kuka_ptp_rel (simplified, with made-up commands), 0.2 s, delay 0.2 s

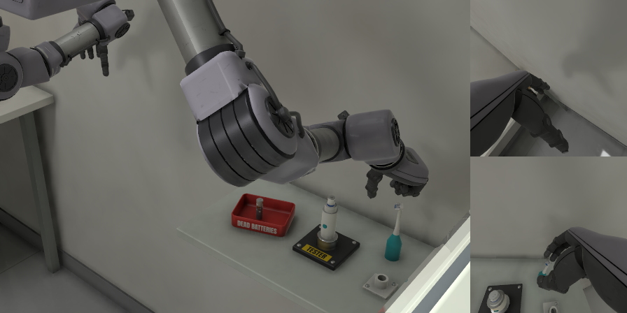R joints -33 49 106 21 -28 59, 367 -470 172, 16 29 -94, 90 -43 2, 38, tips 15 20 124, 23 73 126, 5 73 125, -11 40 66, -27 38 59. L joints -11 -4 111 -37 -80 63, 375 346 196, 4 1 -100, -45 -89 -3, 96, tips 15 12 123, 26 -105 124, 5 -106 125, -16 -106 122, -40 -102 103. Torso joints 691. Base. Camera -555 -872 818, 66 55 -52, 64 -77 1

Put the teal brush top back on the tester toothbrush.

R: PTP_REL {A1 6.66, A2 2.14, A3 -7.50, A4 25.34, A5 -4.96, A6 -27.09}
R: GRIP(38.4)
